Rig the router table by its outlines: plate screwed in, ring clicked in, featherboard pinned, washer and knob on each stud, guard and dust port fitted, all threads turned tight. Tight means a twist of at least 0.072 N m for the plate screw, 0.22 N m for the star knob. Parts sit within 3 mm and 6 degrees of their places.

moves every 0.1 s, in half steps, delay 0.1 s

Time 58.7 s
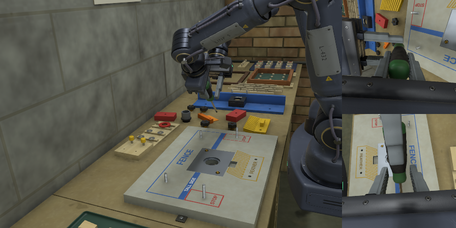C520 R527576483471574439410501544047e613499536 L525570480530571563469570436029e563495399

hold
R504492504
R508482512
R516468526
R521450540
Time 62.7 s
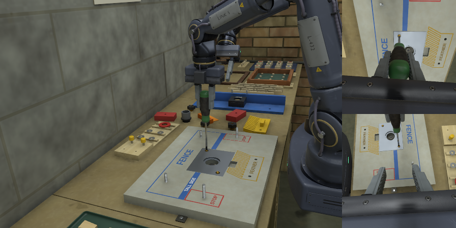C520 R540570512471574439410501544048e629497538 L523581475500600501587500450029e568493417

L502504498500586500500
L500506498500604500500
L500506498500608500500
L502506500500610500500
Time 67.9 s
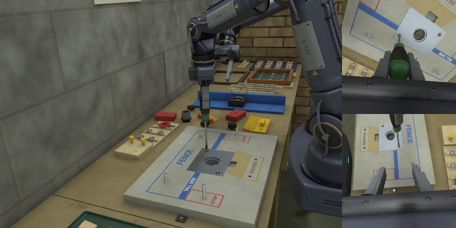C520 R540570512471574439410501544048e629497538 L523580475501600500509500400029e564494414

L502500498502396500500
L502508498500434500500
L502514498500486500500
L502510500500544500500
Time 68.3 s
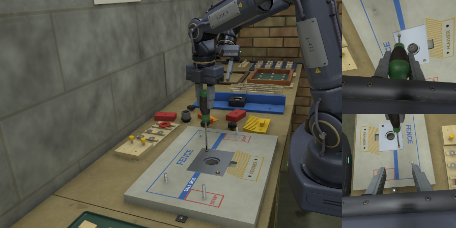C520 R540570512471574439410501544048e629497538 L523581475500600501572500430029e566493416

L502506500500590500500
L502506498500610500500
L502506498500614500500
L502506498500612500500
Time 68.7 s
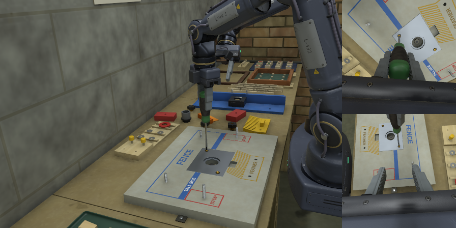C520 R540570512471574439410501544048e629497538 L523582475501600500526500403029e564494415

L500506498500614500500
L500506498500616498500
L502506500500614500500
L502506498500616500500
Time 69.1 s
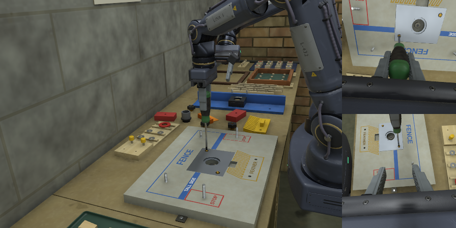C520 R540570512471574439410501544048e629497538 L523582475501600500446500416029e561495413

L502506498500612500500
L502506498500614500500
L502506498500616500500
L502506498500614500500
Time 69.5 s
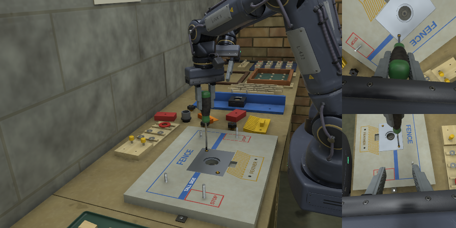C520 R540570512471574439410501544048e629497538 L523582475500600499401500486029e558496411

L502506498500614500500
L502506498500614500500
L502506498500616500500
L502506496500612500500
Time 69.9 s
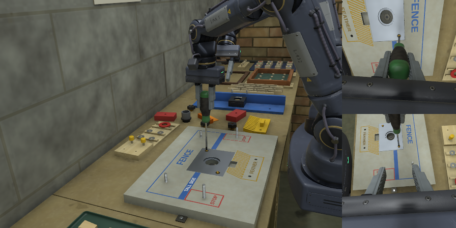C520 R540570512471574439410501544048e629497538 L523582475500600499424501565029e555498409

L502506496502614500500
L502506496500616500500
L502506498500614500500
L500506498500614498500
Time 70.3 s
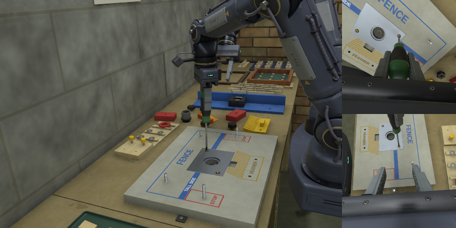C520 R540570512471574439410501544048e629497538 L523582475499600500498500600029e552500406

L500506498500606500500
L502506498500568500500
hold
hold
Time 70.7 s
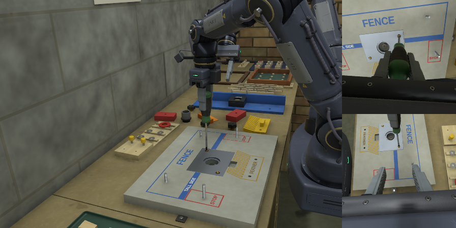C520 R540570512471574439410501544048e629497538 L523582475499600500562501578029e549501404

hold
L502498498
L502490498500494500500
L502488498500454500500
L502492498502412500500
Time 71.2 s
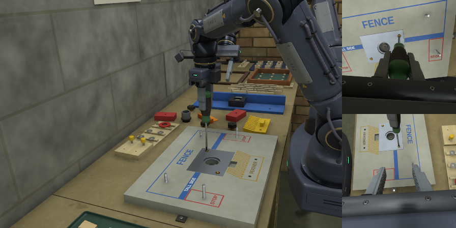C520 R540570512471574439410501544048e629497538 L523581475499600500562501578029e549501404

L502498500502390500500
L502498500500388500500
L502498500498386500500
L502498498500388500500
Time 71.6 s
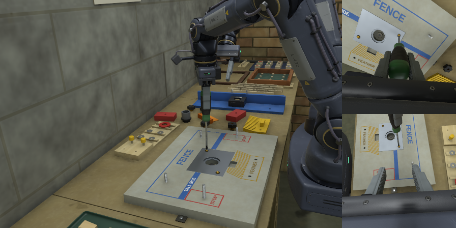C520 R540570512471574439410501544048e629497538 L523581475499600500492500600029e553499406

L502498500500388500500
L502498500500388500500
L502498500500386500500
L500498498500386500500
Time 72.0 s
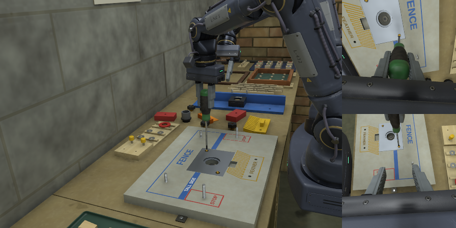C520 R540570512471574439410501544048e629497538 L523580475500600499420500560029e556497408

L500498498500386500500
L502500498500388500500
L502500498500388500500
L500498498500388500500
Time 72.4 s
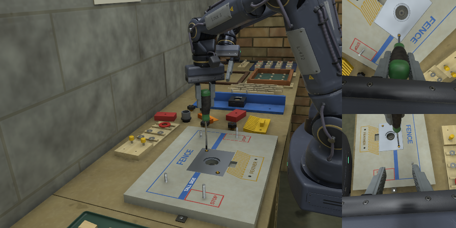C520 R540570512471574439410501544048e629497538 L523580475501600499403501478029e558496411

L500498500500388500500
L502498500500386500500
L502498498500384500500
L502498496500384500500
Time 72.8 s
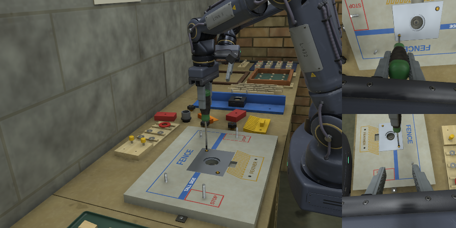C520 R540570512471574439410501544048e629497538 L523581475501600500452500412029e561495413

L502498498500386500500
L502498498500386500500
L502498498500388500500
L502500498500394500500
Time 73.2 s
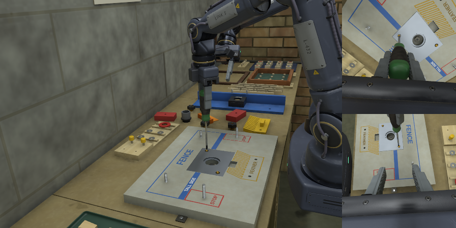C520 R540570512471574439410501544048e629497538 L523580475501600501535500406029e564494415

L502508498500434500500
L500514498500484500500
L500512500500544500500
L502506500500590500500
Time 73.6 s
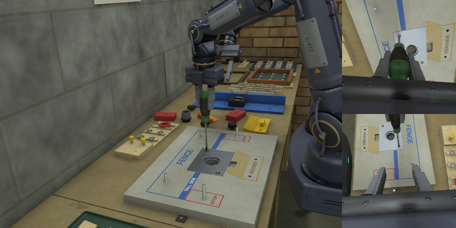C520 R540570512471574439410501544048e629497538 L523582475501600501575500434029e566493416

L502506498500610500500
L502508498500616500500
L502508498500618500500
L502508498500616500500
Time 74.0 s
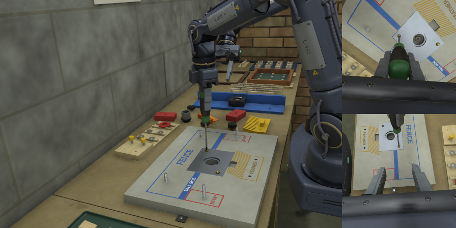C520 R540570512471574439410501544048e629497538 L523582475501600500510500401029e563494415

L502508498500618498500
L502508498500618498500
L502508498500614500500
L502508498500616500500
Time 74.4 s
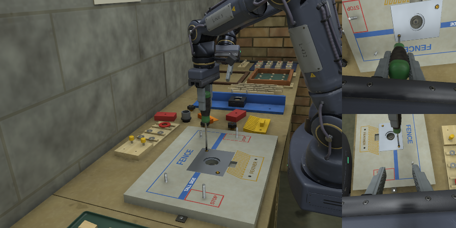C520 R540570512471574439410501544048e629497538 L523582475501600499431500428029e560495412

L502508498500618500500
L502508498500618500500
L502508498500616500500
L502508498500618500500
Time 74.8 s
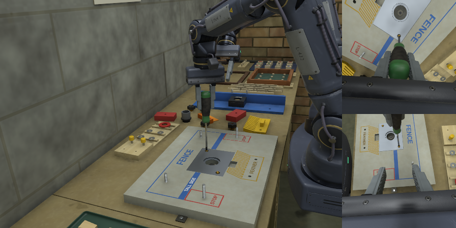C520 R540570512471574439410501544048e629497538 L523582475500600499400500504029e557497410

L502508498500616498500
L502508498500616498500
L502508496500614500500
L502508496502616500500
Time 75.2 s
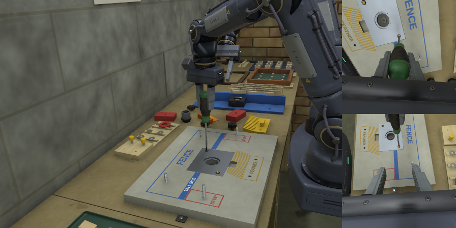C520 R540570512471574439410501544048e629497538 L523582475499600499439501579029e554498408

L502508496500616500500
L502508498500616500500
L502508498500618500500
L500508498500608498500
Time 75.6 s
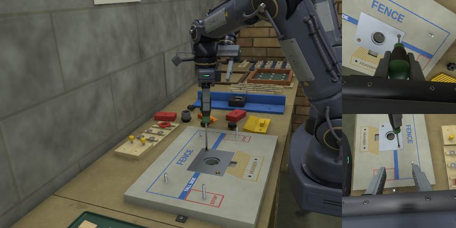C520 R540570512471574439410501544048e629497538 L523582475499600500520501598029e551500405

L500508498500568498500
hold
L502508498500506500500
hold
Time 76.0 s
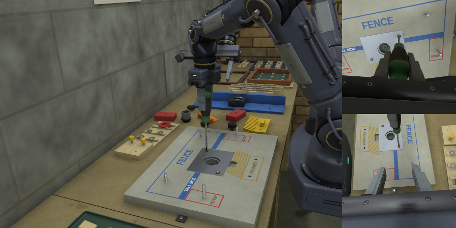C520 R540570512471574439410501544048e629497538 L523582475499600500565500576029e548502404

L502506498
L502498496
L502490496502494500500
L502488498502454500500
